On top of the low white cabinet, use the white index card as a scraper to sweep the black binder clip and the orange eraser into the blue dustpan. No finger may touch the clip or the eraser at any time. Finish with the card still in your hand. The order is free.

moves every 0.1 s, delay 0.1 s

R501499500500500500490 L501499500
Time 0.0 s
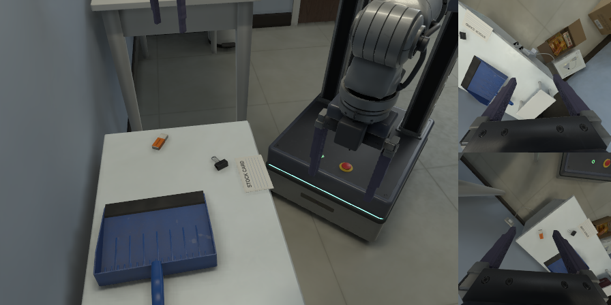C543 R465610487500600500581500441080e488547498 L549610347500600500581500441080e563547368

R502499496501501502500 L507499505
R504499490503503504500 L517499511500499500500
R509498480505506507500 L530499520500498501500
R515497470505510510500 L540499528499497501500
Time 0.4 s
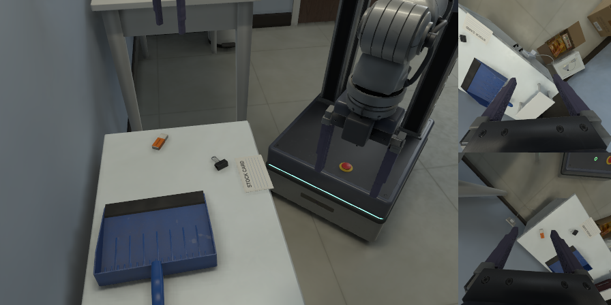C543 R467610483495600504578506438070e492547493 L555610352500600500582500443080e569547372

R520496462504512511500 L547499535499497500500
R524495459502513512500 L548499537499497500500
R526494457499514512500 L547499538500497500500
R529494456497514513500 L547499539500497500500
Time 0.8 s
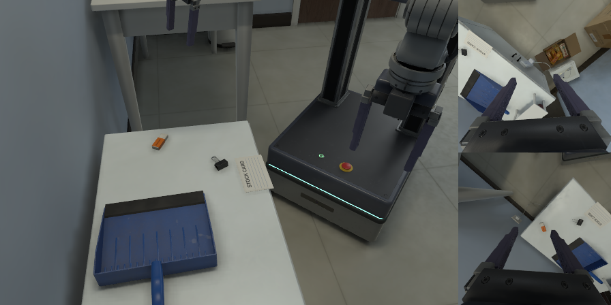C543 R477609467479597509563521425070e508547477 L573610367499600499584500446080e587547389

R529493457495514514500 L546499540500497500500
R529491457494514514500 L545499541499497501500
R529489457492514515500 L543499542499497501500
R528487457490513516500 L542499542500497500500
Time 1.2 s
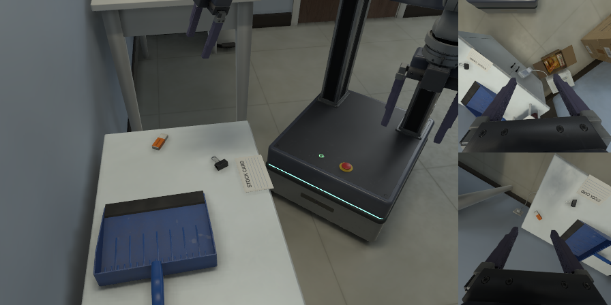C543 R490605447459591507539524411070e528547464 L594610386498600498587500450080e605547407

R528484456488511517500 L541499543500497500500
R529481454486510517500 L539499542500497500500
R532481454484508516500 L532499536500497500500
R534481455483506513500 L523499526
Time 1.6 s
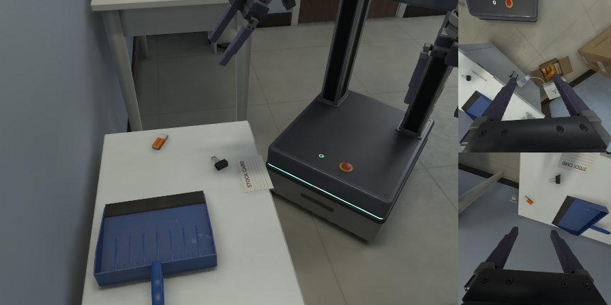C543 R502598431441581498524515404070e548547455 L607610401498600497589501454080e620547425

R531484463485503510500 L513499515
R524489473489501506500
R514494485493501502500 L500499501
R505497494
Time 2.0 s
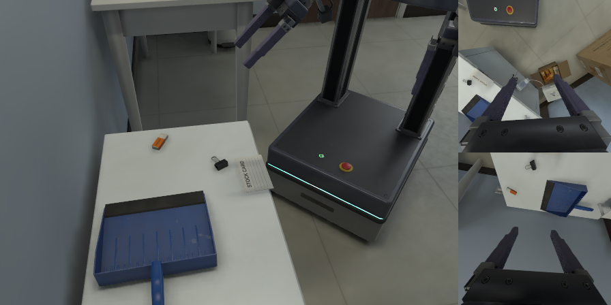C543 R512594419433573487520501402070e561547451 L610610405498600497589501454080e623547429

R501499499499500500500
hold
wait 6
R499501501 L500501500
R499505500e499506501 L500505500e500506501
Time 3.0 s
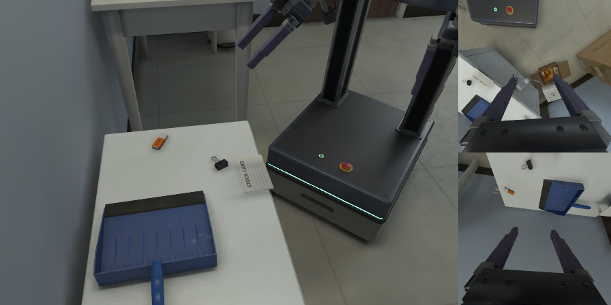C543 R512594419433573487520500402070e561548451 L610610405498600498589500454080e623548429

R500510500e500511500 L500510500e500511501
R500514500e500515500 L500514501e500515501
R500518500e500519501 L500518501e500519501
R500522500e499521500 L500522500e500521500
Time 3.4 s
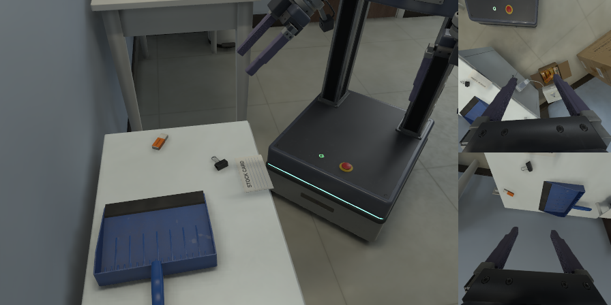C543 R512599418433573487520500402070e561553451 L610616405498600498589500454080e623553429

R500525500e499523500 L500525500e499523500
R500528501e497523500 L500528500e499523500
R500529501e497523500 L500530500e499523500
R500528500e498523500 L500530500e499523500
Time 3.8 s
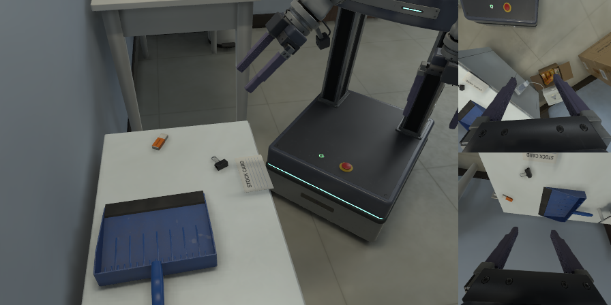C543 R512611419435575487520500402070e560563451 L610627405498600498589500454080e623563429

R500526500e499523500 L500529500e500523500
R500526500e499523500 L500530500e500523501
R500526500e499523500 L500530500e499523500
R500526500e499523500 L500529500e500523501
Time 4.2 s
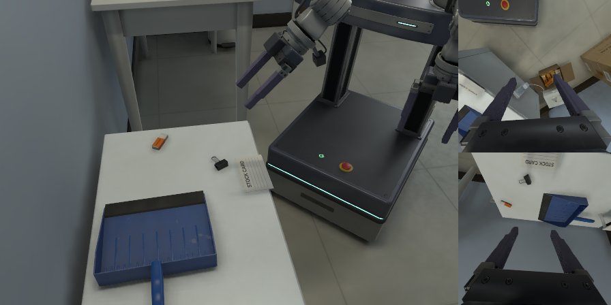C543 R512620418435575487520500402070e560573451 L610636405498600498589500454080e623573429

R500526500e500523500 L500529501e500523501
R500526500e499523500 L500529501e499523501
R500526500e499523500 L499530500e499523500
R500526500e499523500 L499530500e499523500
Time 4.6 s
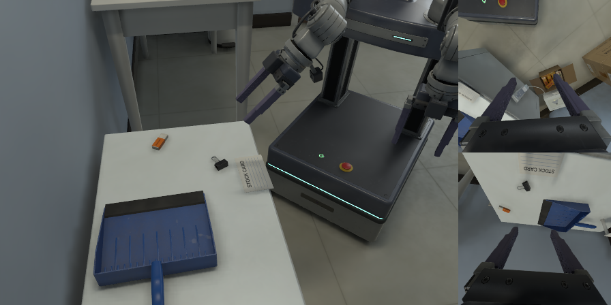C543 R512631418435575487520500402070e560583451 L610647405498600498589500454080e623583429

R500526500e499523500 L500530500e500523500
R500526500e499523500 L500530500e500523500
R500527501e499523501 L500530500e500523500
R500526501e499523501 L500530500e500523500
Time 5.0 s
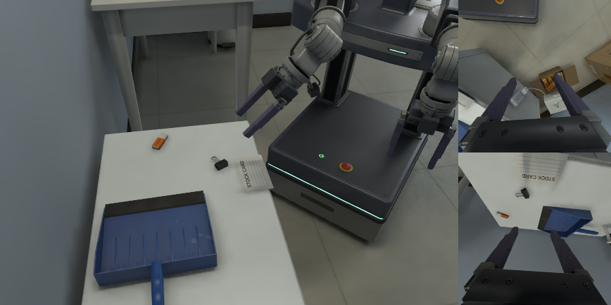C543 R512640418435575487520500402070e560593451 L610656405498600498589500454080e623593429

R500525500e500523500 L500529500e500523501
R500525500e500523500 L500528500e500523501
R500526500e499523500 L500529500e500523501
R500526500e499523500 L500529501e500523501
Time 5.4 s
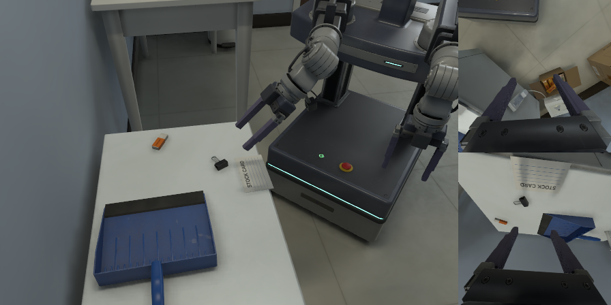C543 R512651419435575487520500402070e560603451 L610667405498600498589500454080e623603429

R500526500e499523500 L500529500e500523501
R500526500e499523500 L500529500e500523500
R500526500e499523500 L500529500e500523500
R500525500e500523500 L500528500e500523501
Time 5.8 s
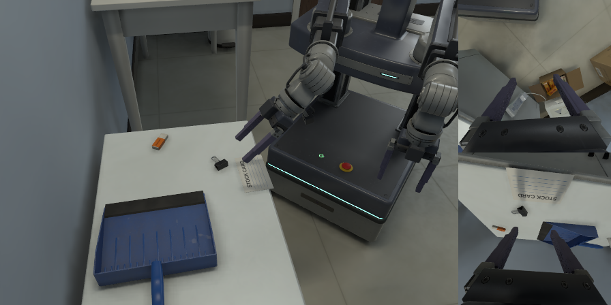C543 R512660418435575487520500402070e560613451 L610676405498600498589500454080e623613429

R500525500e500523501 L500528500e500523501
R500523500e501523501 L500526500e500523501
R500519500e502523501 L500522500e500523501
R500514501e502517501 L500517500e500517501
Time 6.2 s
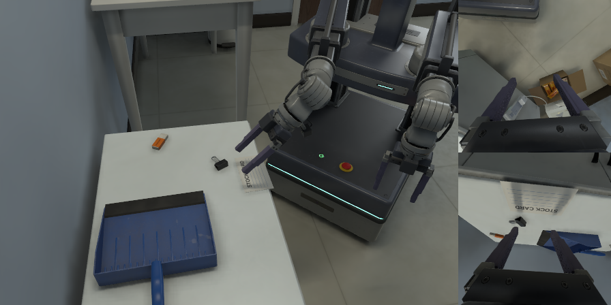C543 R512670418433573487520500402070e561623451 L610687405498600498589500454080e623623429

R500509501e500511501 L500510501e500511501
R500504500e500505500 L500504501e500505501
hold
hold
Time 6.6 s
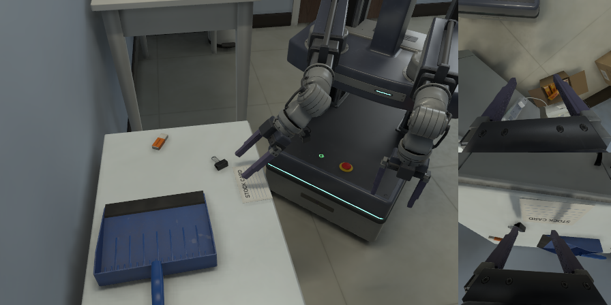C543 R512672418433573487520500402070e561626451 L610689405498600497589500454080e623626429

hold
hold
R497500487500495500500 L510499494500496500500
R494501473500490499500 L521499490500493500500
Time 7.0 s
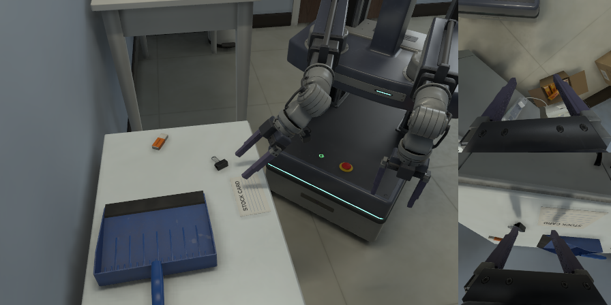C543 R512672415434574484524500403070e560626450 L613689404498600497590500457080e624626428

R492505465501488496500 L524499489500492500500
R492509467502489494500 L521499491500494500500
R496511477503492492500 L513499494500496499500
R501512490503496491500
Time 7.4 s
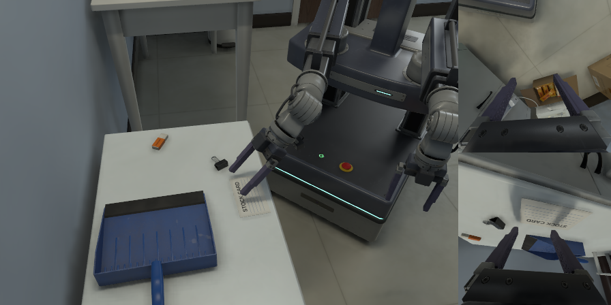C543 R510676404444580478537501407070e553626442 L620689400499600498593500464080e630626425

R508512500503498491500
R512510504503499491500
R510506504502500494500
R505503502501501497500
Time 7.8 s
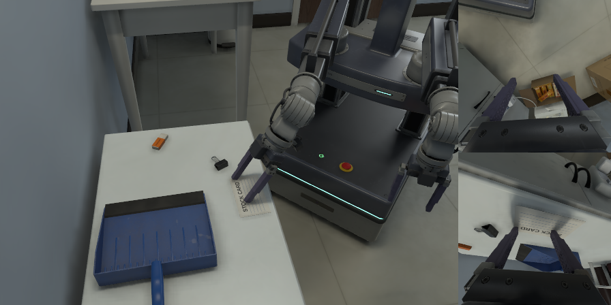C543 R512679404451585480538500407070e551626440 L620688401499600497593500464080e630626425

R504502501501503498500
R505502499500506499500
R507502497500510498500
R508502495500513498500
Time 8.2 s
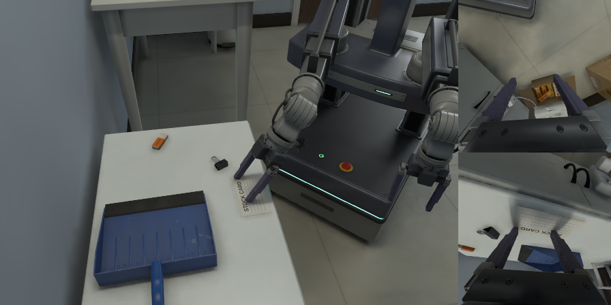C543 R514679404449585485529500404070e553626438 L620688401499600497593500464080e630626425

R509502493500516498500
R510502491500519498500
R511503490500520498500
R511503490499518498500
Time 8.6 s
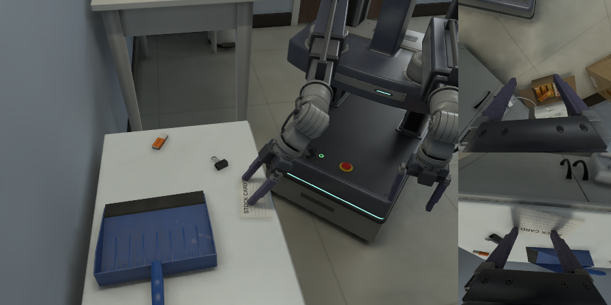C543 R518679402447585498504500400070e557626428 L620688401499600497593500464080e630626425

R509503491499516498500
R508503492499513498500
R506502493499510498500
R505502494499507498500
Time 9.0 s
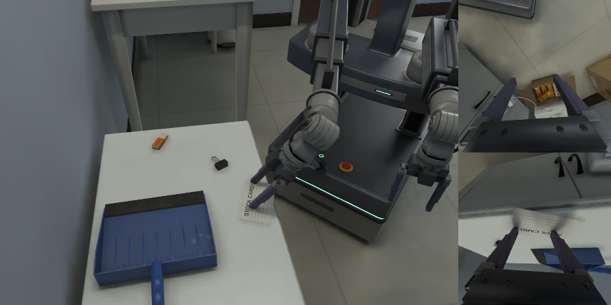C543 R520679400447585506488500401070e559626421 L620689401499600497593500464080e630626425

R503502495500504498500
hold
hold
hold
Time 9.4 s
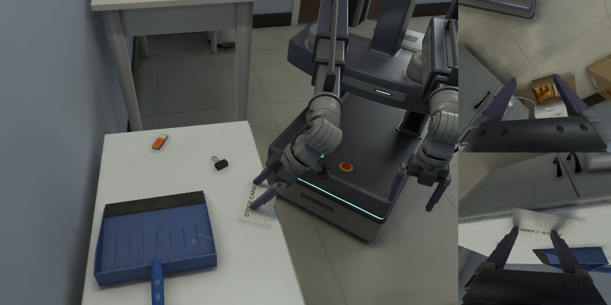C543 R521679400448585508486500401069e559626419 L620688401499600497593500464080e630626425

R507502498
R512502499
R515502500
R513503500
R509503500
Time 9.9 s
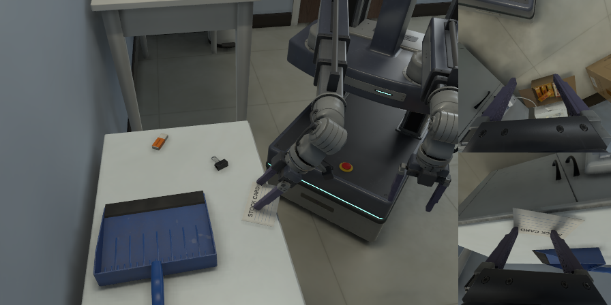C543 R524679400447585508486500401070e562626419 L620689401499600497593500464080e630626425

hold
hold
hold
R499497501500500503500
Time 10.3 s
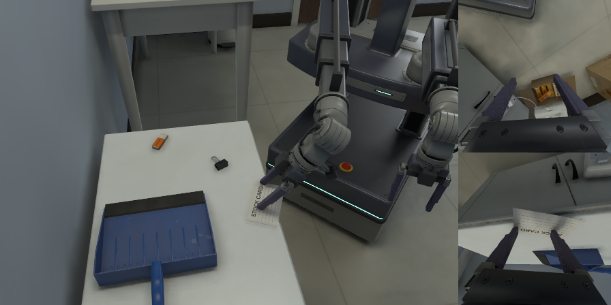C543 R525679400447585508486500401070e563626420 L620689401499600497593500464080e630626425

R496490502501500508500
R495484504504497512500
R498480506507493513497
R500474507510485516500 L500499500
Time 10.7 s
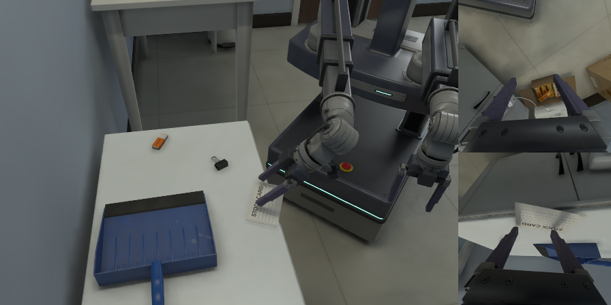C543 R524674401436576509490503401070e568626421 L620689400499600498593500464080e630626425

R501469508513477518500
R502468508516472518500
R503471507519471516500
R504475506522472514500
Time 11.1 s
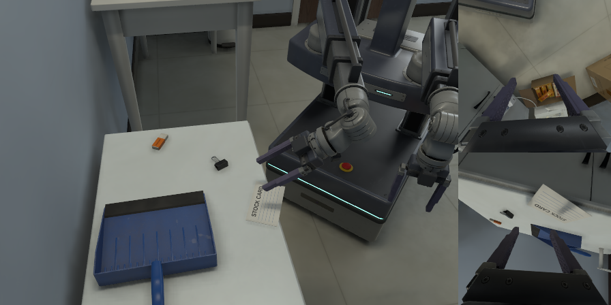C543 R525661405417555494527530408067e578626432 L620689400499600498593500464080e630626425

R506478506525473514500
R506480507527475513500
R506482508529477513500
R506483509530478514500
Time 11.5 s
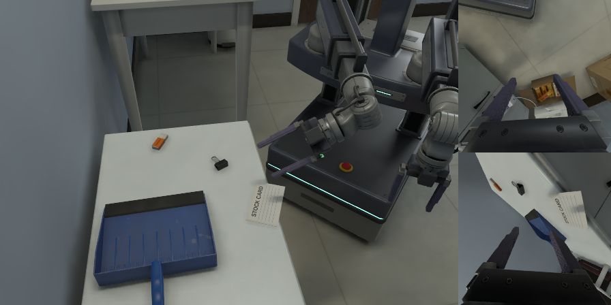C543 R527654407412545484544563436067e583626442 L620689400499600498593500464080e630626425

R506483510530480514500
R508482512530482515500
R509481513527485515500
R509481512520488514500
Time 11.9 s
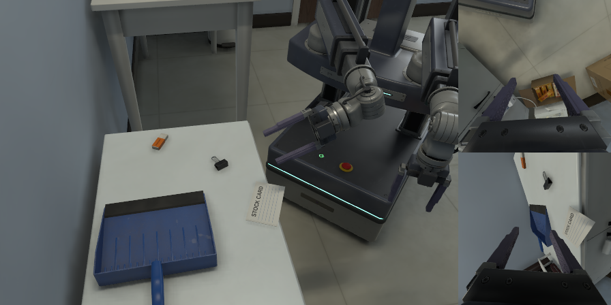C543 R531646412408532475536592483067e587626452 L620689400499600498593500464080e630626425

R508483510512492511500
R505489506506496507500
hold
hold
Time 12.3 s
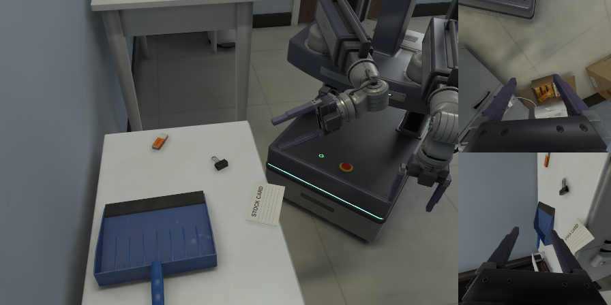C543 R532643415408526473529595493067e590626457 L620689400499600498593500464080e630626425

hold
R500501500 L500501500
R500506500e500506501 L500506500e501506501
R500513500e500513501 L500513500e501513501
R499520501e499519501 L499520500e500519501
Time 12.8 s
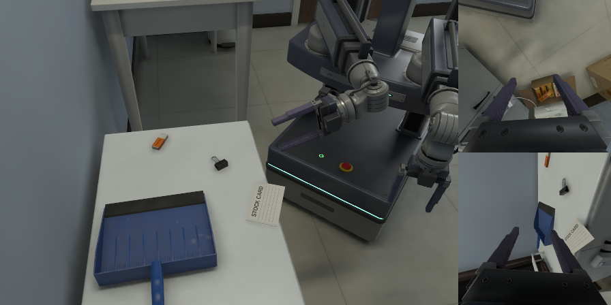C543 R532645414407526473529595493067e590629457 L620691400499600498593500464080e630629425

R499526501e499523501 L499526500e500523501
R500530500e499524500 L500530500e500524501
R500530500e499523500 L500530500e501523501
R500526500e500523500 L500529500e501523501
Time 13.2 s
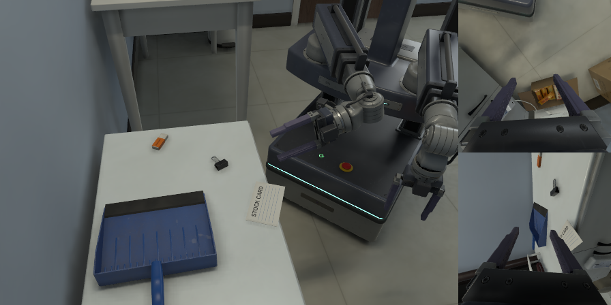C543 R532655414408528473531595493067e590639457 L620700400499600498593500464080e630639425

R500525500e500523501 L500529501e501523501
R500525500e500523501 L500529501e501523501
R500525500e500523501 L500528500e501523501
R500525500e500523501 L500528500e500523500
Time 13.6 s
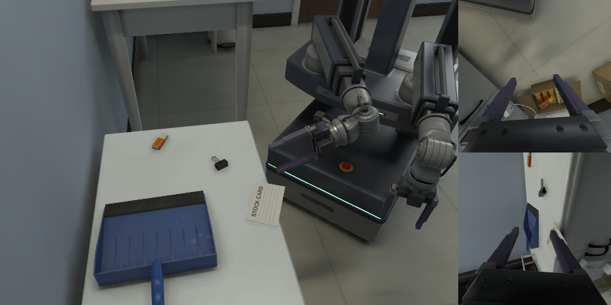C543 R532666414408528473531595493067e590649457 L620711401499600498593500464080e630649425

R500525500e500523501 L500528500e500523501
R500523500e500523501 L500527500e500523501
R500519500e500523501 L499522500e500523501
R500513501e500516501 L499515500e501516501
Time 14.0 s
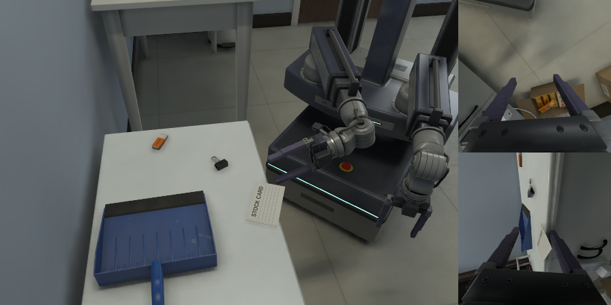C543 R532674414408527473530595493067e590658456 L620720401499600498593500464080e630658425

hold
L500499500
hold
hold
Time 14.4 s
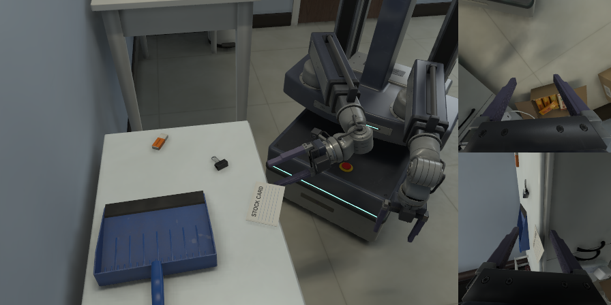C543 R532677415407526473529595493067e590660457 L620723400499600498593500464080e630660425

R498499489499499500500
R497499478499497500500
R497499474499497500500
R498499478499498500500
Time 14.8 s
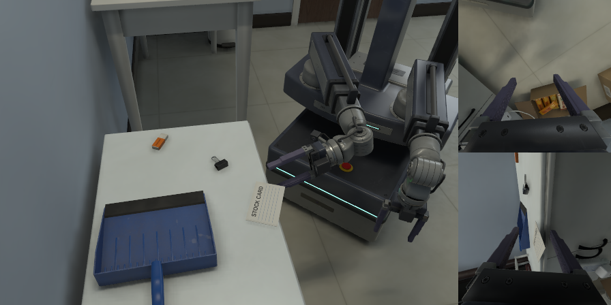C543 R532677409408526470530595493067e589660452 L620723400499600498593500464080e630660425

R499499487
hold
hold
R500499500500499500460
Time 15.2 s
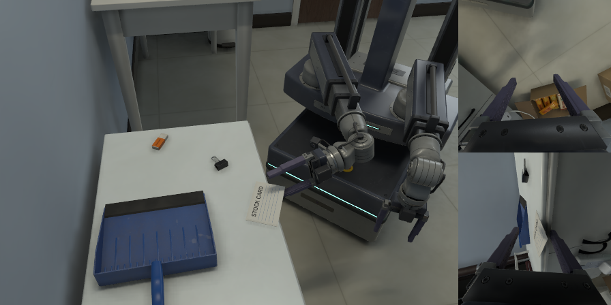C543 R532677404409526469530595492067e589660449 L620723400499600498593500464080e630660425

R500499500500499500460
R500499500500500500460
hold
R500500500500500500460
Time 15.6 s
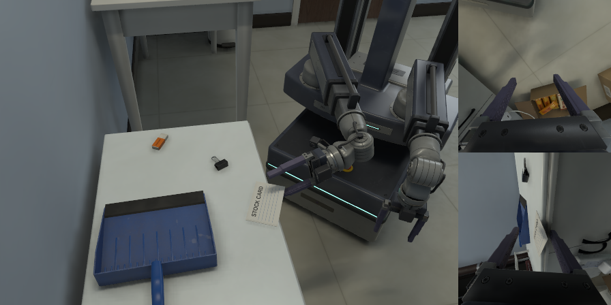C543 R532677404409526469530595492058e589660449 L620723400499600498593500464080e630660425

R499500501500500500460
R499499501500500500460
R500499500500500500464
hold
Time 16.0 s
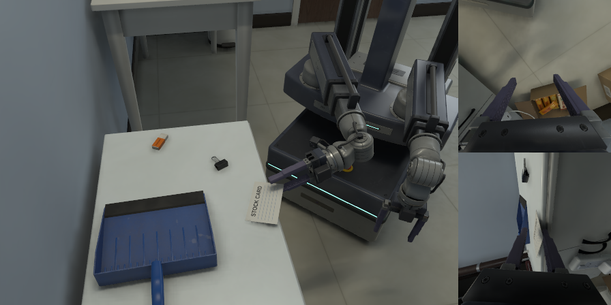C543 R531677405409526469530595492025e588660449 L620723400499600498593500464080e630660425

hold
hold
hold
hold
